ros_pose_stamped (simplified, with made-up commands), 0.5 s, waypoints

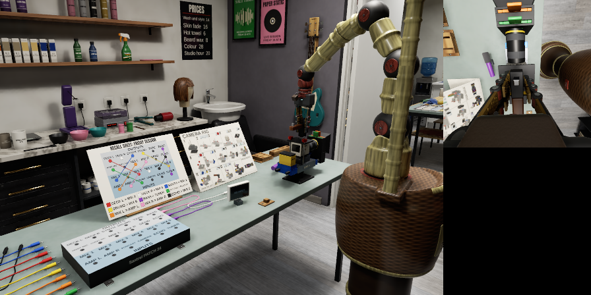R 480 -184 270, 0 -1 -100, -99 11 0, 28. Base. Camera -240 1340 629, 61 -74 -27, -77 -64 -1
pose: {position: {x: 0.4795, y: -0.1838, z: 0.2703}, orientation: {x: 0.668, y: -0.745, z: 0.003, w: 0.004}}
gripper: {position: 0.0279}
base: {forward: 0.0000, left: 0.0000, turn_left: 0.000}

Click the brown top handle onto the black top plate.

pose: {position: {x: 0.4795, y: -0.1843, z: 0.2582}, orientation: {x: 0.667, y: -0.745, z: 0.003, w: 0.002}}
gripper: {position: 0.0174}
base: {forward: 0.0000, left: -0.0002, turn_left: -0.001}
